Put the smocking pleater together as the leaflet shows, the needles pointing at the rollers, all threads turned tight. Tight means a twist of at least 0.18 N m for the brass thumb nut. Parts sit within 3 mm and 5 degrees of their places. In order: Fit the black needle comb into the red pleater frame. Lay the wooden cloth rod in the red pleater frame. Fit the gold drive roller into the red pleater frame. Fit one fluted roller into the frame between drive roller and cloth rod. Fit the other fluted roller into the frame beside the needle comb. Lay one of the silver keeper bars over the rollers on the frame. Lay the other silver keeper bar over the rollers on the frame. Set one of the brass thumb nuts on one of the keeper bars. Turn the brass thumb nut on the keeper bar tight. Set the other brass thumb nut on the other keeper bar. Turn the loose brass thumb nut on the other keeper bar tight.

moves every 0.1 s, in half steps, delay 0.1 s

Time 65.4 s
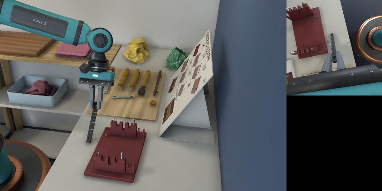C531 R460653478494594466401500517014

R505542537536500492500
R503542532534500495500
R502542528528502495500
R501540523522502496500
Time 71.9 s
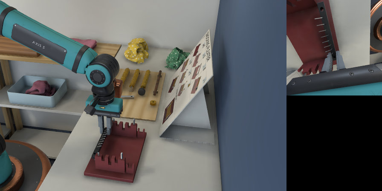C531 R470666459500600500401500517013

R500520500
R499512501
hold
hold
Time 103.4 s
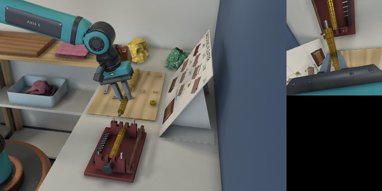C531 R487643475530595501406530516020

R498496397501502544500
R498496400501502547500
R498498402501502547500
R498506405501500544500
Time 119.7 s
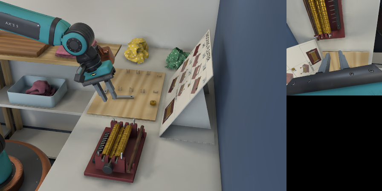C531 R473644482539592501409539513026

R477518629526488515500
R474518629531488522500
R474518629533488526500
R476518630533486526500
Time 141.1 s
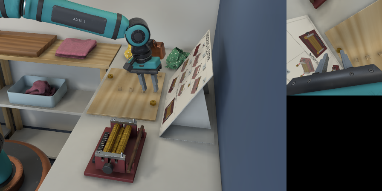C531 R509650507521598500410519539038

R509532532497470527500
R509540526499474523500
R503544518500482516500
R501540508
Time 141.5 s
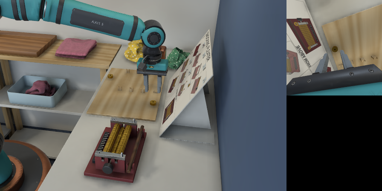C531 R511656513504600500402504521038

R499528501
R499512499
hold
hold
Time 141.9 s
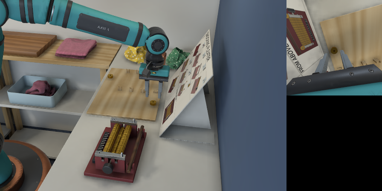C531 R512662514500600500401500517038

hold
R499518499
R499536499
R499544499
R499536499
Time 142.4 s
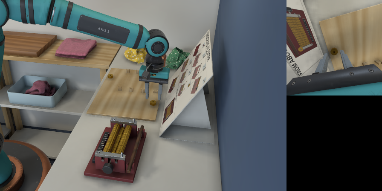C531 R512665514500600500401500517038

R496520499500500500500
R496508499
hold
hold
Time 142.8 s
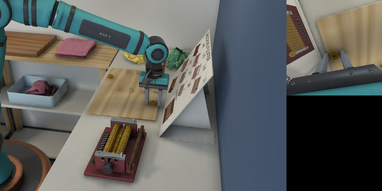C531 R512671514500600500401500517038

R499498499500500500462
hold
hold
hold
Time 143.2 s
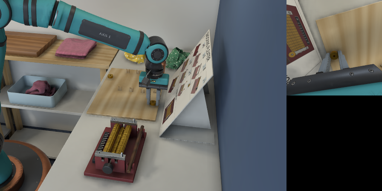C531 R512671514500600500401500517025

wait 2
R499466499
R498436496501498499500
R496406480499494492500
R492402461499488483500
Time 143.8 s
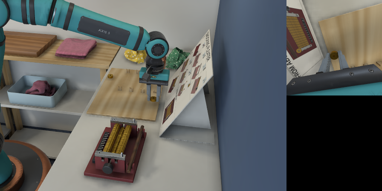C531 R512664514500600500401500516025

R489416440496482475500
R487442427495476469500
R485466420492474466500
R486476419491474465500
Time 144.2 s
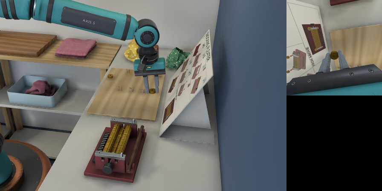C531 R510651503516599499401516504025

R485480417488476465500
R485480415488476465500
R482480409485474468500
R480478402483472471500
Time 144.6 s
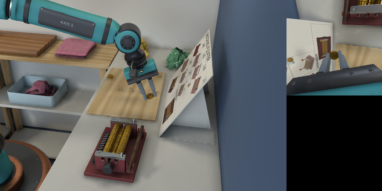C531 R507647486539592497409538484025

R475480395479470476500
R473480388475470483500
R470484383474470496500
R467488383476470509500
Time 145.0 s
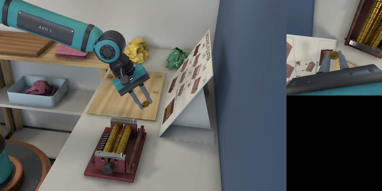C531 R504644469550586494418545464025

R466492390480472520500
R467494396485472526500
R467496404488474532500
R467496410492474536500
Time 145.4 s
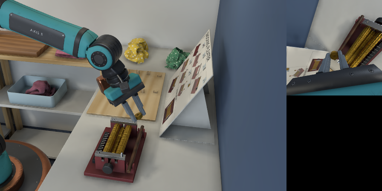C531 R498643449541591492423531445025

R468496416497474537500
R468498418499474537500
R468500421501476535500
R470502425501476535500
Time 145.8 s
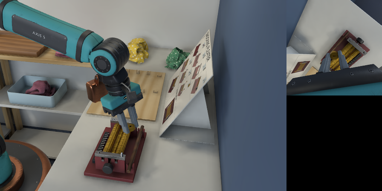C531 R492643434522598496429513431025

R473510431503478532500
R478518440503480530500
R483528461501488520500
R490532481501494511500
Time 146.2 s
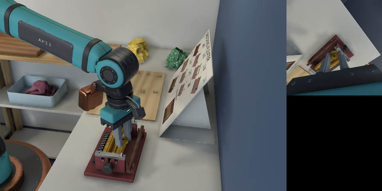C531 R487645422503600500437502422025

R494526495
R497514497
hold
hold
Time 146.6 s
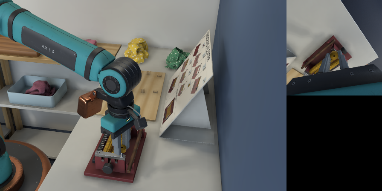C531 R486649420500600500438500421025

R499498501
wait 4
R500498503
hold
hold
hold
R497500500500498500500
R497502500
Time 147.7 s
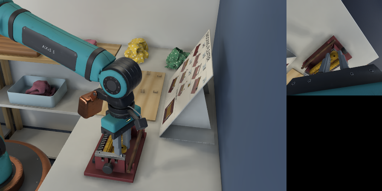C531 R487650420500600500438500421025

R497508500
R497512500
R499514501
R499514501
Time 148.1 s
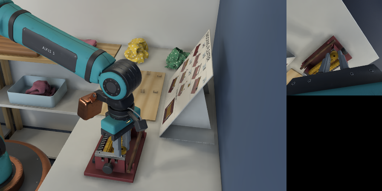C531 R486651420500600500439500421025

hold
hold
hold
R500500500499546499500
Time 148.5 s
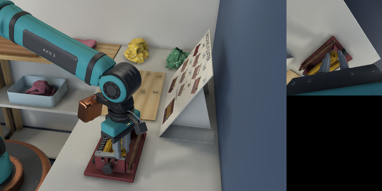C531 R486653420500600500439500421025

R500500500499594499500
R500500500499626499500
R500500500500630500500
R500500500500632500500
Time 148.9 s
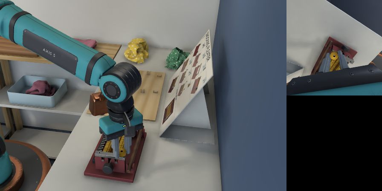C531 R486653420500600500410500456025

R500500500499632499500
R500500500499632499500
R500500500499632499500
R500500500499632499500
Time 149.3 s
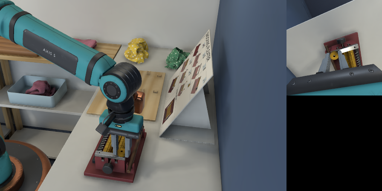C531 R486653420500600500407500537025

R500500500499632499500
R500500500499632499500
R500500500499632499500
R500500500499634499500
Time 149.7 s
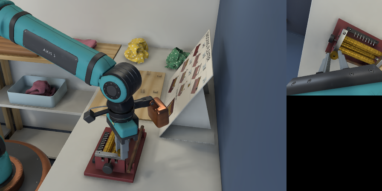C531 R486653420500600500465500594025

R500500500499634499500
R500500500499632499500
R500500500499632499500
R500500500500632500500
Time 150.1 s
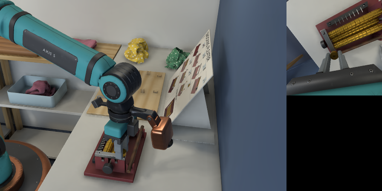C531 R486653420500600500546500589025

R500500500500632500500
R500500500500632500500
R500500500497632500500
R500500500499632501500
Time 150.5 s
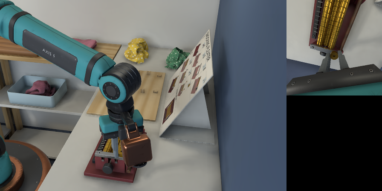C531 R486653420500600500597500525025

R500500500500632500500
R500500500500632500500
R500500500500632500500
R500500500500632500500
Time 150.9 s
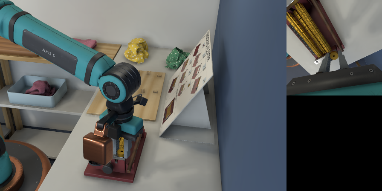C531 R486653420500600500584500445025

R500500500500632500500
R500500500500634500500
R500500500500626500500
R500500500500586500500
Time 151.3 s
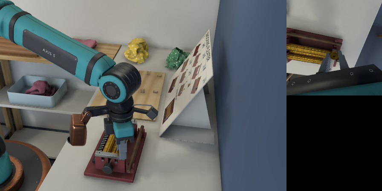C531 R486653420500600500505500400025

R500500500500542500500
hold
hold
hold
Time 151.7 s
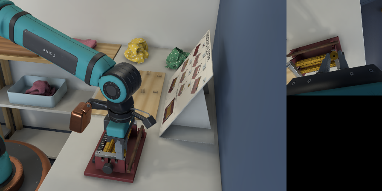C531 R486653420500600500477500403025

R500500500500500500510
R500500500500500500508
hold
hold
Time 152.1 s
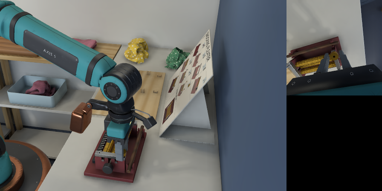C531 R487654420500600500477500403033

R497496500500474500500
R497496500500430500500
R499498501500392500500
R499498501500374500500
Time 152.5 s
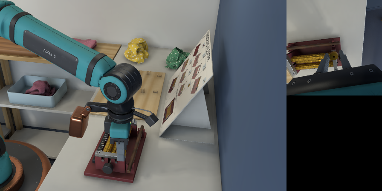C531 R487654420500600500503500400033

R499498501499370499500
R499496501499368499500
R499496501500368500500
R499496501500368500500
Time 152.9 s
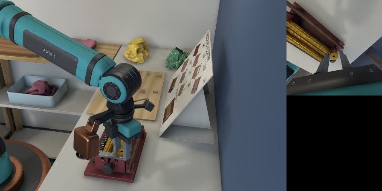C531 R487654420500600500575500434033

R499498501500370500500
R497498500499370499500
R497498500500370500500
R499498501500368500500
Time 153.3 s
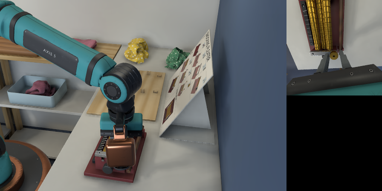C531 R487654420500600500599500512033

R499498501501368499500
R499496501501368499500
R497496500501370499500
R499498501500370500500
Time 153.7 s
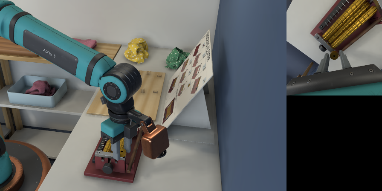C531 R487653420500600500557500582033

R499498501500370500500
R499498501500368500500
R497496500501368499500
R497498500501370499500
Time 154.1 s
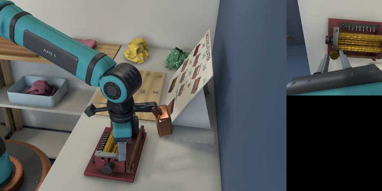C531 R487654420500600500467500594033

R499498501500370500500
R499498501500370500500
R499496501500368500500
R497496500500370500500
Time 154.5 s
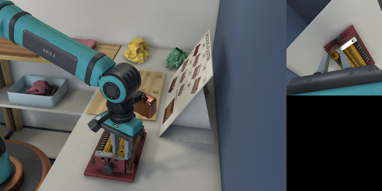C531 R486654420500600500413500549033

R500498500500370500500
R500498500499370501500
R500498500499368501500
R499496501499368501500
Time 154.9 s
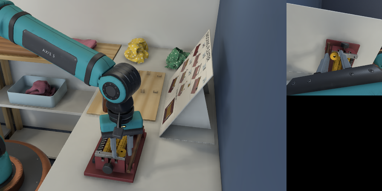C531 R487654420501600500405500468033

R499498501500394500500
R499498501500438500500
hold
hold
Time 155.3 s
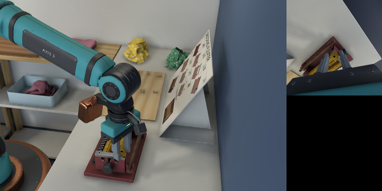C531 R487653420501600500439500421033

hold
R499498501500502500467
hold
hold
hold
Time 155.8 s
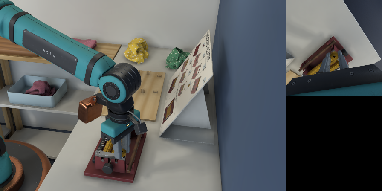C531 R487653420501600500439500421023

R497498500500508500500
R497498500500546500500
R497498500500590500500
R499498501500620500500
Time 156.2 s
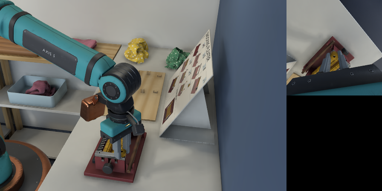C531 R487653420500600500427500432023

R499498501500630500500
R499498501500630500500
R499498501500630500500
R499498501500630500500
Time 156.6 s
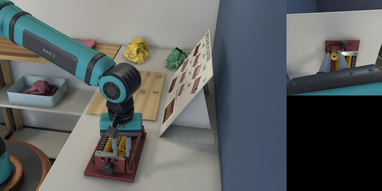C531 R486654420500600500400500507023

R499498501501632499500
R499498501501632499500
R501498501500632500500
R501498501500632500500
